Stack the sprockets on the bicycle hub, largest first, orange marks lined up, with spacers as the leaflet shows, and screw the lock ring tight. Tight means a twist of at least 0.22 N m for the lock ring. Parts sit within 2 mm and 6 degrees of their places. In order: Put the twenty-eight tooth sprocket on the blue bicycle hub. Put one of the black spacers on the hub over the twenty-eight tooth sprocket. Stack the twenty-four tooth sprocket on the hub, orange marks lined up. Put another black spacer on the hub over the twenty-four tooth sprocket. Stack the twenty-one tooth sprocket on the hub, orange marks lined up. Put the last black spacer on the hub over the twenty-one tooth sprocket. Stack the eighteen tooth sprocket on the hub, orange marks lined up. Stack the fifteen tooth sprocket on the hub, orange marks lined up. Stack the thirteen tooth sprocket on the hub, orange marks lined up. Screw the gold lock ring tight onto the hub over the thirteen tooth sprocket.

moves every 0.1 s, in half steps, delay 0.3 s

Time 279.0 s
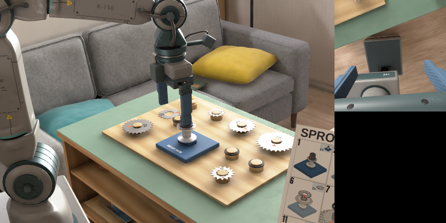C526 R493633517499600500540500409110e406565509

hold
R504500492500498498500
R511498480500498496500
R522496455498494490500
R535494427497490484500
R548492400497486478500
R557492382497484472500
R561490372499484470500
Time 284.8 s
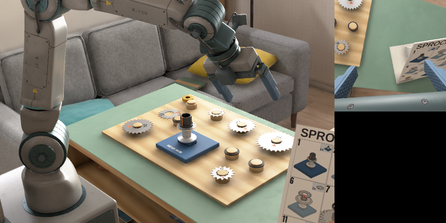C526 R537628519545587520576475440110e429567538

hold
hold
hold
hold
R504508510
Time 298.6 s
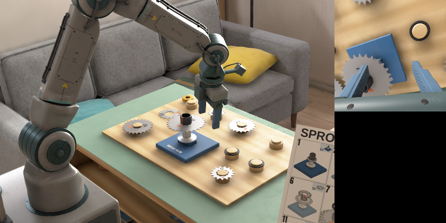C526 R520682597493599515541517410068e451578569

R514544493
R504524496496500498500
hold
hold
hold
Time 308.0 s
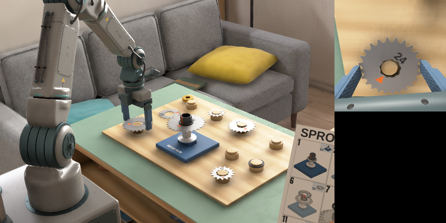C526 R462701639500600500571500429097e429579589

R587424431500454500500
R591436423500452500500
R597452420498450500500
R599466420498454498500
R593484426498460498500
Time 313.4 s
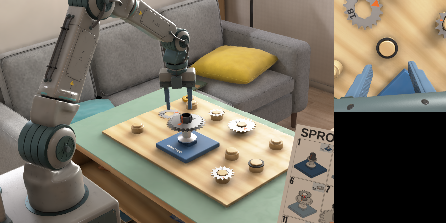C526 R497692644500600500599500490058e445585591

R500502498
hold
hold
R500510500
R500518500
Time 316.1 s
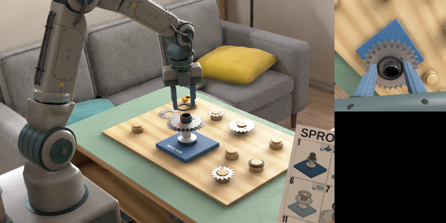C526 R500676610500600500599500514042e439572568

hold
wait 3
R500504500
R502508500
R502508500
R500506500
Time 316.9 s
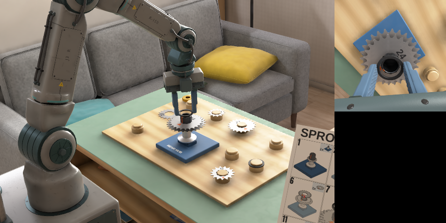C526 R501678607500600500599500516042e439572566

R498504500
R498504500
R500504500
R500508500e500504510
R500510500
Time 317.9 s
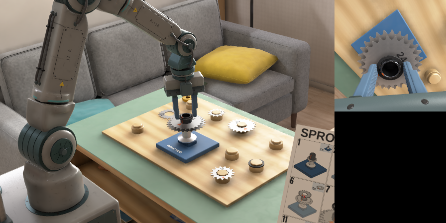C526 R501682607500600500599500516042e440573568

R500508500
R500506500
hold
hold
R500500500500500500513
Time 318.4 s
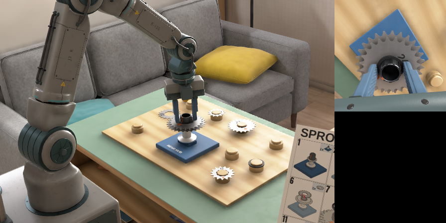C526 R501685607500600500599500516042e441574569

hold
hold
hold
R500498500
R502488500500498500500
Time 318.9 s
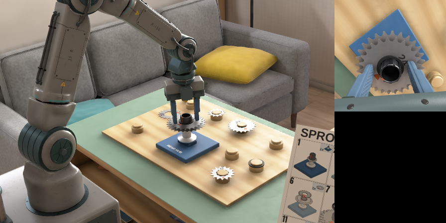C526 R501685607500600500599500516055e441574569

R508476502500496500500
R526460513500492500500
R549454524500486500513
R580468541498480500500
R604494550498476500518
R614522558500472500500
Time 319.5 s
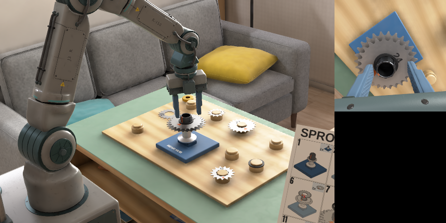C526 R504679609500600500598500520056e441573568

R614540556502470500514
R606556552500470500500
R598568550500472500500
R580574541500476498500
R561570528502482498500
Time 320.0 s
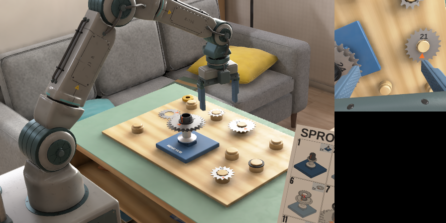C526 R530681622500600500591500542100e459585579

R533554517502488498500
R516538509
R504518502
R500506500
hold
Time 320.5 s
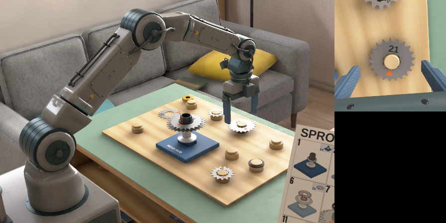C526 R545697630500600499583501556100e476605587

hold
R500510500
R502520498
R500526498
R500524498500498500493
R500516500
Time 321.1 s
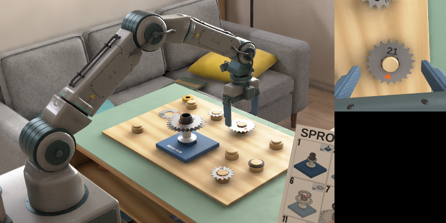C526 R546699630500600500583500556100e477606587

R500508500500500500460
R500502500500500500460
R500500500500500500490
R500500500500500500490
R500500500500500500490
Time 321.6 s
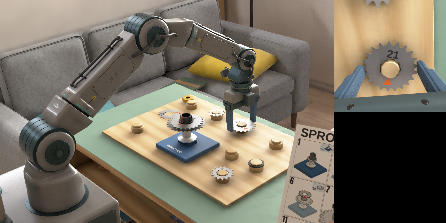C526 R546704630500600500582500557085e478608588

R500492500
R498480498500502500500
R486460493500512500500e478472499
R470444487500526500500
R449434476500542500500
R433432467500554500500
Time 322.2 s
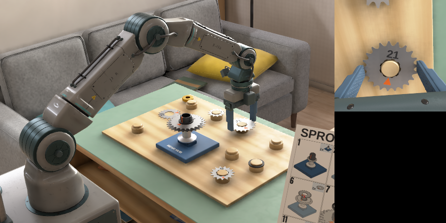C526 R546703630500600500583500556085e478607588

R423434461500564502500
R417438461500568502500
R416446459500572502500
R414450457500572502500
R412458455500570502500
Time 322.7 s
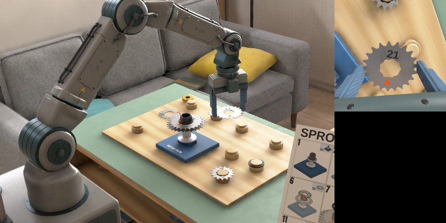C526 R533687623500600500598500522085e464591584

R410466454498566502500
R416484457498556500500
R429502465500542500500
R457518478500528502500
R480522489500516502500
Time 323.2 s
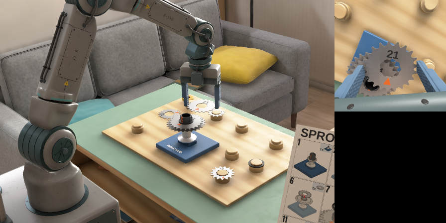C526 R511676613500600500593500462085e443576574

R496516498
hold
hold
R500500500
R500504500498500500500
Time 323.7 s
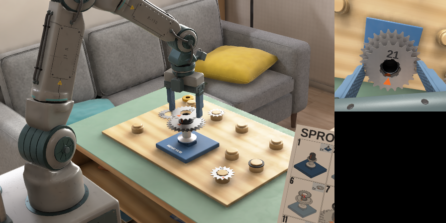C526 R501679607500600500581500442085e437573570

R498506500
R500506500
R500506500
hold
R500504500
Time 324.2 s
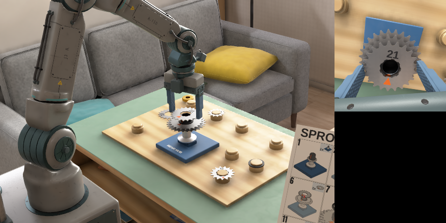C526 R501680607500600499581500442085e437573571

R500504500
R500506500
R500508500
R500510500
R500512500
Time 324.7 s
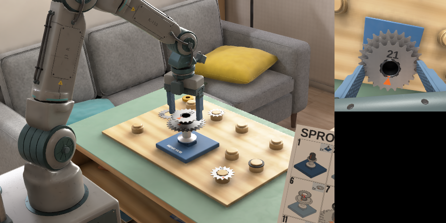C526 R501681607500600499581500442085e438573571

R500512500
R500510500
R500506500
R500504500
R500504500
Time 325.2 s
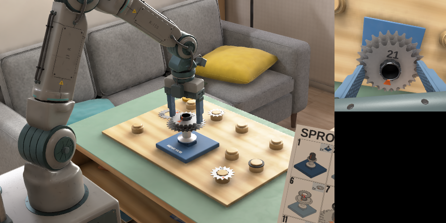C526 R501684607500600499581500442085e439574572

hold
hold
R500500500500500500513
hold
hold
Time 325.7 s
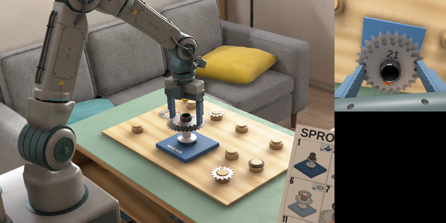C526 R501685607500600499581500442085e439574573

hold
R500498498
R500486498500498500500
R504472494500496500500
R525454481500490498500
R552450462500484498488
R580472441500476500500e530508493
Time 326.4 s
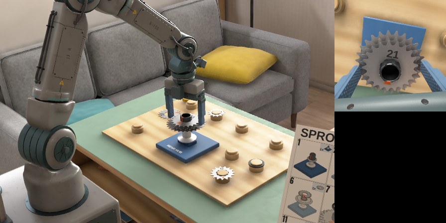C526 R501684607500600499582500442098e439574572

R599508426500470502477e556522506
R607540420500466500500
R607554420500466500487
R601562422500466500500
R599568426500468500500
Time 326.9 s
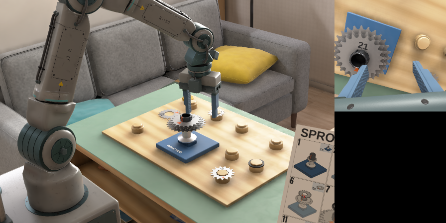C526 R515677597500600500590500456070e444575570

R589566433500472498500
R574560443500478498500
R552544460500486498500
R533528477500492498500
R514512489
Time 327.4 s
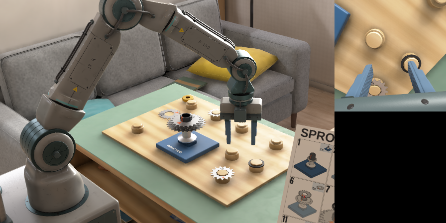C526 R540692578499600500599501483057e467586568

hold
R500500500500500500500
hold
hold
R498510500
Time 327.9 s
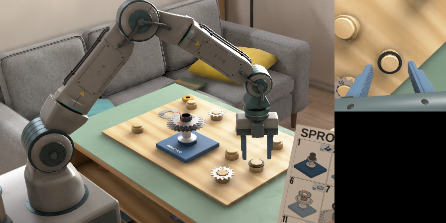C526 R548699572500600500600500490057e475592566

R498518500
R498524502
R500522502500500500493
R500516500
R500508500500500500460
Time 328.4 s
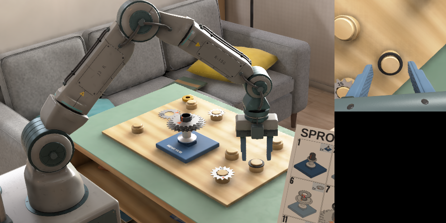C526 R548700572500600500600500490057e475593567

R500502500500500500460
R500500500500500500490
R500500500500500500490
R500498500500500500490
R500488500
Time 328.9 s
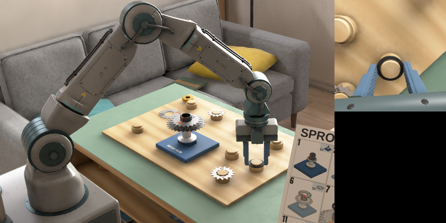C526 R548704572500600500600500490042e476594567

R496474504500498500500
R479454515500492500500
R457440532500486500500
R430432553500478500500
R411432569500470500500e416442509
R399436576500464500500
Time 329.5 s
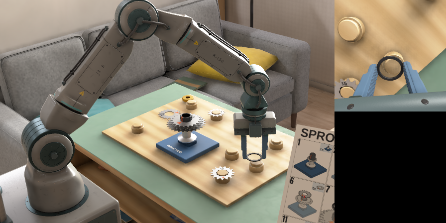C526 R546697574500600500600500493042e474591567

R395442578500464502500
R393450580500464502500
R395456580500466502500
R401470574500470500500
R413484565500476500500
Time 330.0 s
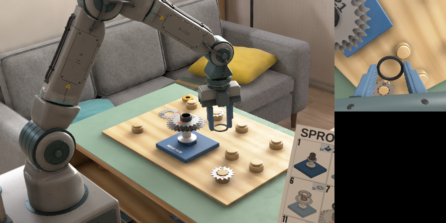C526 R522681591500600500598500520042e453578567

R442502544500484500500
R467514527500492502500
R488514510
hold
hold
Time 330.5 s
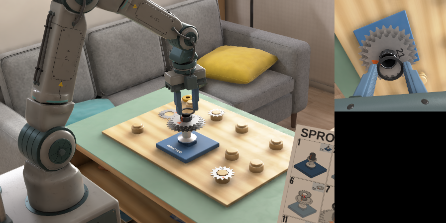C526 R502677607501600500591499541042e439572565

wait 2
R502502500
R500504502
R500506502
R500506500
R500506500
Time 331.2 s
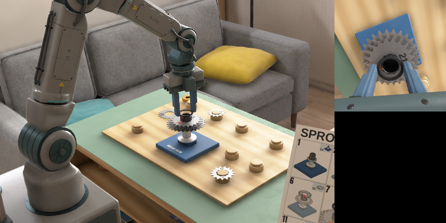C526 R501678607500600500591500541042e440572566

R500506500
R500506500
R500506500
R500506500
R500508500
